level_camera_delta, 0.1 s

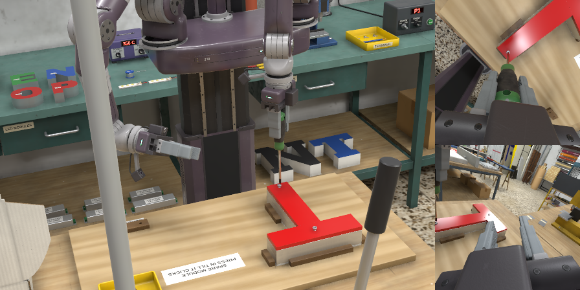R -103 747 1407, 91 7 -42, -33 -49 -80, 38. L 115 754 1522, 0 100 1, -52 0 -85, 33. Base. Camera 1854, -2 46 89, 100 5 0

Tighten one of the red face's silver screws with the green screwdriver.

R500500500500500500500 L498500500500446500467
